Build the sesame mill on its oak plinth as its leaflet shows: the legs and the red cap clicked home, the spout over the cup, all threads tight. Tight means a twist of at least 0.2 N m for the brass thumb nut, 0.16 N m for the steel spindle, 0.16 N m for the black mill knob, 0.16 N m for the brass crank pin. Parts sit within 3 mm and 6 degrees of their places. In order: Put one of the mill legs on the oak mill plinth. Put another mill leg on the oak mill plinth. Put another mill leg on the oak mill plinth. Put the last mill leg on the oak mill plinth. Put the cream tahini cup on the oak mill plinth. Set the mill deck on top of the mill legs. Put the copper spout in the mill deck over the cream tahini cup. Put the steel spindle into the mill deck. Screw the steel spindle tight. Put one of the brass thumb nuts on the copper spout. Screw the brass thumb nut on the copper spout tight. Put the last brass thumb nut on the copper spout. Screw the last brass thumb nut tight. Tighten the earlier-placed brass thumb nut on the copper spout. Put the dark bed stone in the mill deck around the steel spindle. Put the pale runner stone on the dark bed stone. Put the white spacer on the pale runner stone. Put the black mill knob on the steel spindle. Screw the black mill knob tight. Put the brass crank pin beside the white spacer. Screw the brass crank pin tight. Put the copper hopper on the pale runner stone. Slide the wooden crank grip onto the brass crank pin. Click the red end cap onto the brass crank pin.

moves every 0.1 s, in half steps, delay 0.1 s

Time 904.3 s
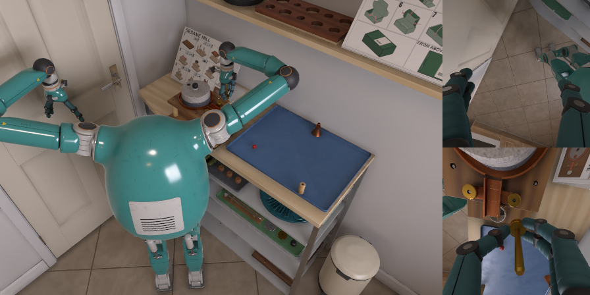C547 R502747572500600500545500589016t500483645i512516647m488516646e558688522 L333737524500600500597500476126t500575645i512426647m488426647e302687456

R429456517500462500500
R417454519500454500500
R417460519500454500500
R427482517500460500500e445486550
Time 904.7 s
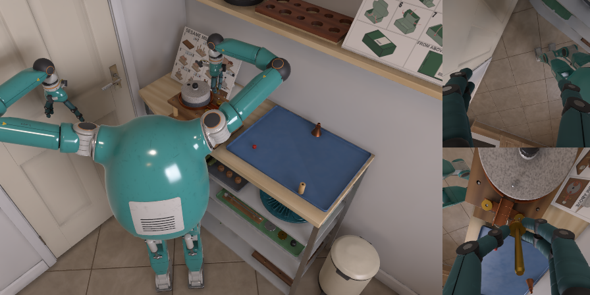C547 R488738575500600500521500598016t500483645i512516647m488516646e550685532 L333737524500600500597500476126t500575645i512426647m488426647e302687456

R441504514500468500500e456490537
R464516508500480500500
R484520503500490500500
R496514500
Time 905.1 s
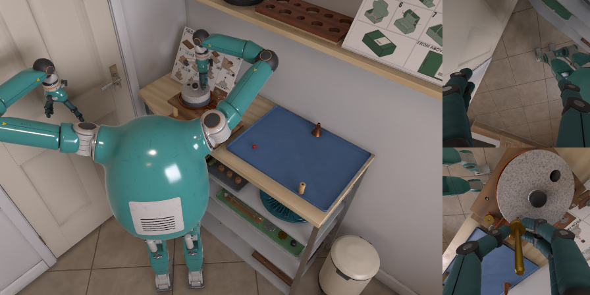C547 R475738578500600500497500600016t500483645i512516647m488516646e540683541 L333737524500600500597500476126t500575645i512426647m488426647e302687456

hold
hold
hold
R500502500
R502506500502500500500
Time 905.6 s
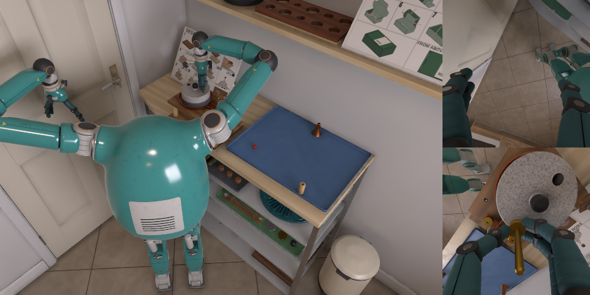C547 R475740578500600500495500600016t500483645i512516647m488516646e540683541 L333737524500600500597500476126t500575645i512426647m488426647e302687456

R502508502
R502510502502500500500
R500512502
R500512500
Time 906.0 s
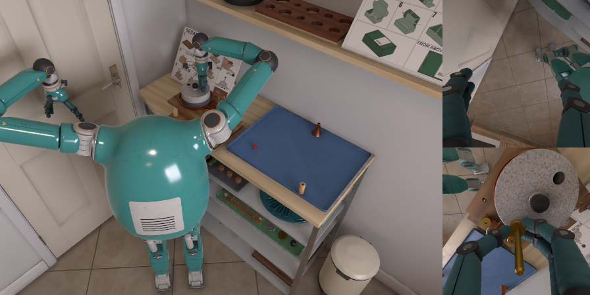C547 R475741579500600501495499600016t500483645i512516647m488516646e541684541 L333737524500600500597500476126t500575645i512426647m488426647e302687456

R500510500
R500510500
R500506500
hold
